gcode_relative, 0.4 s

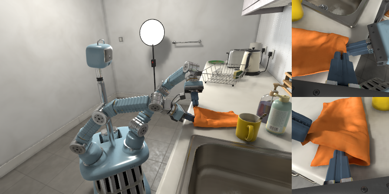R 455 394 921, 22 82 -53, 97 -26 0, 0. L 419 430 984, 67 -33 -67, -44 -90 0, 3. Camera 1012 -49 1350, -87 30 -39, 36 93 -7

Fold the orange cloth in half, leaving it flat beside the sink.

T1 G91 G1 X0.5 Y-0.3 Z-0.6 A0.0 B0.0 C0.0 S0.2
T2 G91 G1 X0.8 Y-1.7 Z-33.4 A0.0 B0.0 C0.0 S3.9
